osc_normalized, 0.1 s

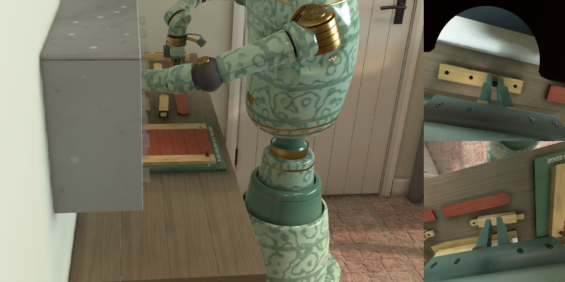R 326 -274 115, 0 0 -100, 14 99 0, 12. L 607 -4 23, 26 -5 -96, -15 -99 1, 12. Base. Camera 777 1682 867, -26 -86 -44, -96 27 4

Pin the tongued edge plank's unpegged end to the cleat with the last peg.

[0.000, 0.000, 0.000, 0.000, 0.000, 0.000, 0.78, 0.002, -0.001, 0.015, 0.000, 0.000, 0.000, 1.00, 0.000, 0.000, 0.000]
